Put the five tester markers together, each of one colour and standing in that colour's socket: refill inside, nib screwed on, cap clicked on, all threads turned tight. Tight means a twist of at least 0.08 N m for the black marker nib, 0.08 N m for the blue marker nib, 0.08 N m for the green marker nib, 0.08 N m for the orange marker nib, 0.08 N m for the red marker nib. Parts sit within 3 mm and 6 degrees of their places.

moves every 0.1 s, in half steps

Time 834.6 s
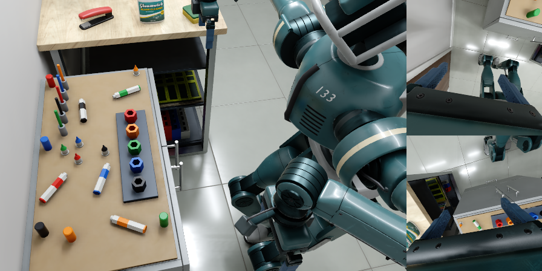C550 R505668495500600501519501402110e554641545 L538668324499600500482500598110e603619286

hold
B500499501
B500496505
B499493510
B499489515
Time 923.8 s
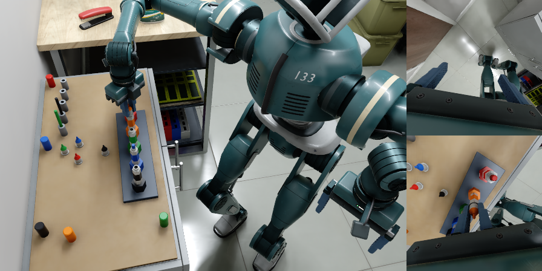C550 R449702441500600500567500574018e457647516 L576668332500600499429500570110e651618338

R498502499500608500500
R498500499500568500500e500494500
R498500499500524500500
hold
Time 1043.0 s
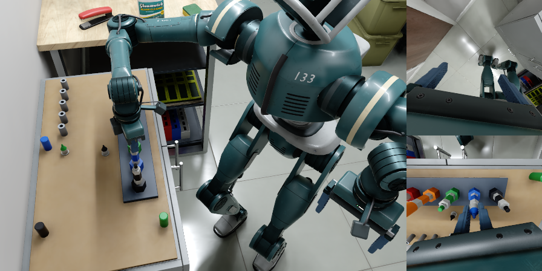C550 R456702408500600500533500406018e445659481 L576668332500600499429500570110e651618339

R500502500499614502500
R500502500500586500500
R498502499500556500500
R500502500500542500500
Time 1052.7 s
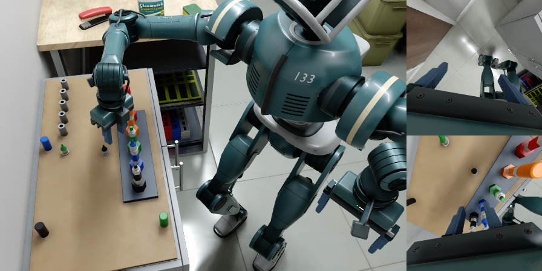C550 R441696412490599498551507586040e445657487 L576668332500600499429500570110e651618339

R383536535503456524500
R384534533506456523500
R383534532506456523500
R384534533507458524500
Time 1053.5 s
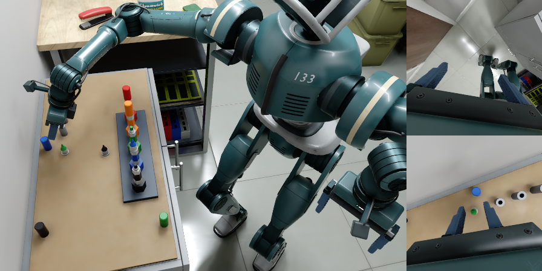C550 R391711426460591493487502599040e448659497 L576668332500600499429500570110e651618339

R466530509504486509500
hold
R498504499
hold
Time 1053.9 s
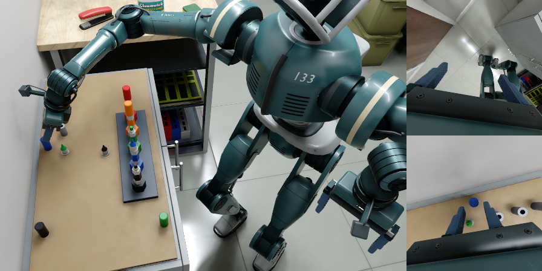C550 R387715427457590492481500598040e448660497 L576668332500600499429500570110e651618339

hold
R492522498
R484542496
R480548496
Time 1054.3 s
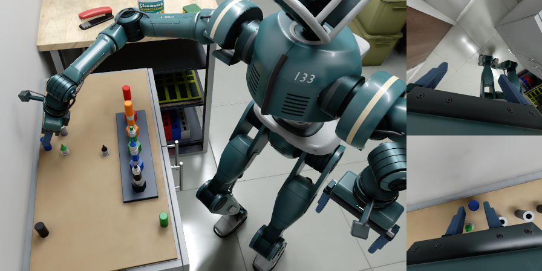C550 R384721427457590492481500598040e448662495 L576668332500600499429500570110e651618339

R481540497
R489524499
hold
hold
hold
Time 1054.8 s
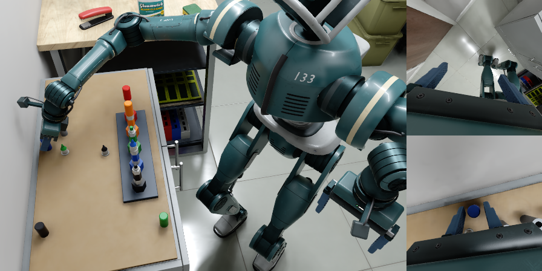C550 R382725427457590492481500598040e448664493 L576668332500600499429500570110e651618339

R500500500500500500460
hold
hold
hold
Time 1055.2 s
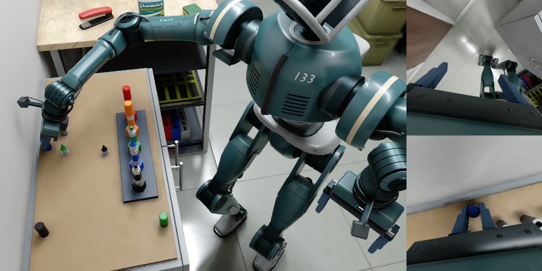C550 R382725427457590492481500598023e448664493 L576668332500600499429500570110e651618339

hold
hold
R504488500501496498500
R511470501506486497500
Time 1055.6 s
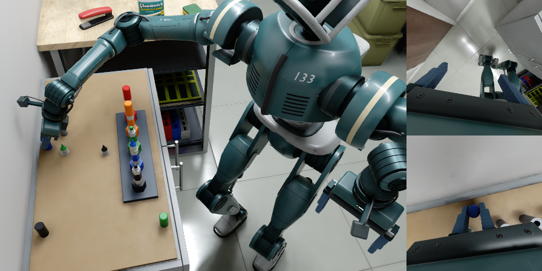C550 R383724427458590492479499598023e448664493 L575668332500600499429500570110e651618339

R531456505514468491500
R563456509519446485500
R585458514521430482500
R595456517522420480500
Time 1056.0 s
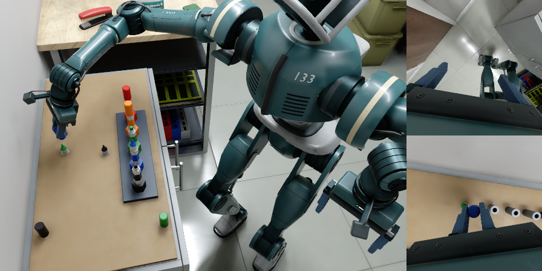C550 R397714429472595490439490578023e449659500 L576668332500600499429500570110e651618339

R597456514520418479500
R596456507516416479500
R596456499509414480500
R592454490504414480500
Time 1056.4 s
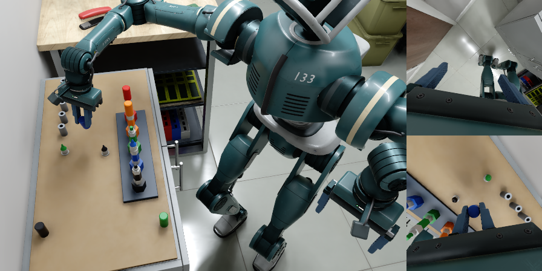C550 R418704430492599488403496525023e451654506 L576668332500600499429500570110e651618339

R588452480502416480500
R587452470497414480500e491488484
R584452459492414482500
R579452450486414483500
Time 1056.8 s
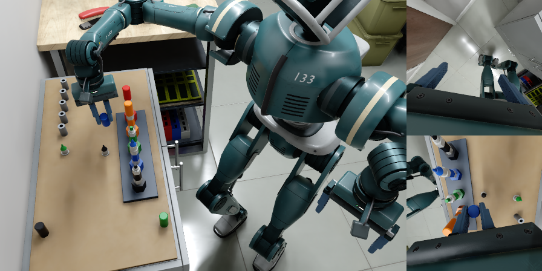C550 R437693423514598487409508460023e450652503 L576668332500600499429500570110e651619339

R576452443482418483500
R578452440477418483500
R572456443476424485500
R562462449475434487500
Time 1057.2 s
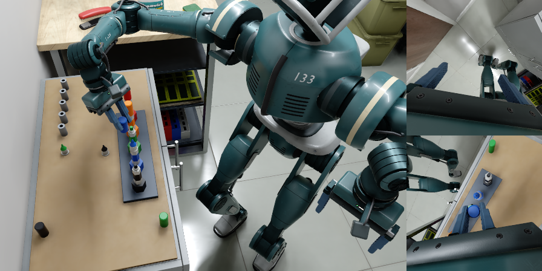C550 R453683411534593485448505415023e446653492 L576668332500600499429500570110e651618339

R542486464481450490500
R520522484488470493500
R506534497493486496500
R500520500
